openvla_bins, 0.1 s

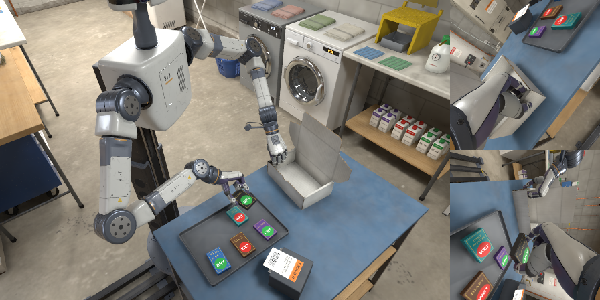R 64 177 1157, 52 83 19, 65 -54 53, 36, tips 15 11 124, 15 78 125, 7 45 63, -10 43 56, -22 42 51. L 223 55 1388, 11 71 69, -26 -65 71, 5, tips 16 -36 124, 21 -58 126, 5 -54 125, -13 -54 120, -28 -53 109. Base. Camera 1860, -5 -73 -68

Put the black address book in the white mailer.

139 124 132 127 122 123 54 128 128 128 128 128 128 128 128 128 128 128 128 128 128 128 131 126 130 129 135 135 0 128 128 128 128 128 128 128 128 128 128 128 128 128 128 128 128 128 128
